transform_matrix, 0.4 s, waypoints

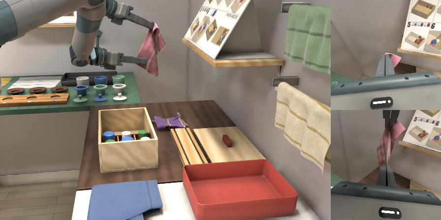R 641 195 245, 92 33 -20, 36 -93 10, 2. L 678 234 380, 87 29 -40, 36 -93 10, 2. Base. Camera 476 -1122 532, 18 92 -35, 98 -19 0
right matrix: 0.151 0.357 0.922 0.641 0.159 -0.929 0.334 0.195 0.976 0.096 -0.197 0.245; gripper: 0.002
left matrix: 0.341 0.356 0.870 0.678 0.230 -0.929 0.290 0.234 0.911 0.101 -0.399 0.380; gripper: 0.002
base: 0.000 0.000 0.000

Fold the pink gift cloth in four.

right matrix: 0.272 0.462 0.844 0.628 0.295 -0.875 0.383 0.178 0.916 0.145 -0.374 0.245; gripper: 0.005
left matrix: 0.438 0.466 0.769 0.676 0.378 -0.871 0.312 0.235 0.816 0.154 -0.557 0.366; gripper: 0.000
base: 0.000 0.001 0.001
